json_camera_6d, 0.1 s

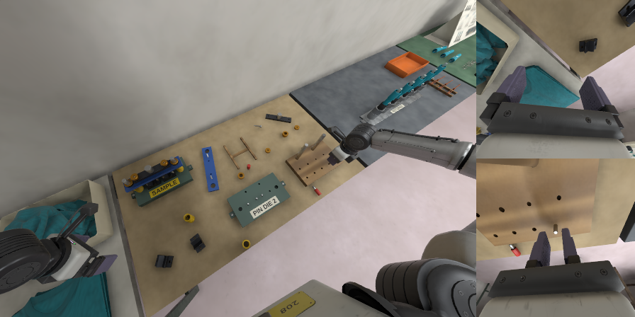R 429 4 707, 0 46 89, 86 -45 23, 24. L -382 250 420, 0 46 89, 90 38 -20, 94. Base. Head -24 62. Camera 700, 0 -46 -89
{"right": {"position": [0.429, 0.004, 0.707], "rotation": [-0.505, -0.766, 0.398, 0.863, -0.449, 0.231], "gripper": 0.024}, "left": {"position": [-0.382, 0.250, 0.420], "rotation": [0.432, -0.799, 0.418, 0.902, 0.381, -0.203], "gripper": 0.094}, "base": [0.000, 0.000, 0.000], "head": [-0.421, 1.090]}

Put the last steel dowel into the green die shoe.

{"right": {"position": [0.428, 0.006, 0.711], "rotation": [-0.505, -0.766, 0.398, 0.863, -0.449, 0.231], "gripper": 0.024}, "left": {"position": [-0.382, 0.250, 0.420], "rotation": [0.432, -0.799, 0.418, 0.902, 0.381, -0.203], "gripper": 0.094}, "base": [0.000, 0.000, 0.000], "head": [-0.421, 1.090]}
